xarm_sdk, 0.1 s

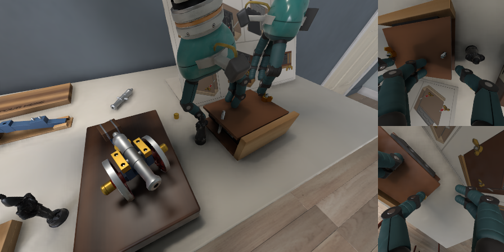R 527 -63 73, -1 0 -100, 100 6 -1, 59, tips 0 -40 145, 12 36 146, -12 36 146. L 422 25 52, 19 -25 -95, -57 76 -32, 56, tips 0 37 146, 12 -36 147, -12 -36 147. Base. Head 15 45. Camera 185 21 225, 68 18 -71, 26 -97 0
right.set_servo_cartesian([527.2, -62.8, 72.9, -179.6, -0.2, 93.2])
right.set_gripper_position(395)
right.move_thumb(0.0, -40.0, 145.3)
right.move_index(11.5, 35.5, 146.4)
right.move_middle(-11.5, 35.9, 146.4)
left.set_servo_cartesian([422.1, 25.2, 52.0, -161.5, 0.0, -143.0])
left.set_gripper_position(377)
left.move_thumb(0.0, 37.0, 145.8)
left.move_index(11.5, -35.9, 146.6)
left.move_middle(-11.5, -36.0, 146.7)
base.move(0.0, 0.0, 0.0)
head.move(15.1, 45.1)

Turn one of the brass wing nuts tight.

right.set_servo_cartesian([533.8, -75.6, 71.9, -179.6, -0.2, 93.1])
right.set_gripper_position(358)
right.move_thumb(0.0, -34.5, 144.5)
right.move_index(11.5, 36.2, 146.3)
right.move_middle(-11.5, 36.2, 146.4)
left.set_servo_cartesian([419.0, 28.9, 34.9, -164.8, -0.4, -142.8])
left.set_gripper_position(273)
left.move_thumb(0.0, 36.8, 145.8)
left.move_index(11.5, -27.4, 146.2)
left.move_middle(-11.5, -29.6, 147.7)
base.move(-0.1, 0.0, 0.0)
head.move(15.2, 45.0)
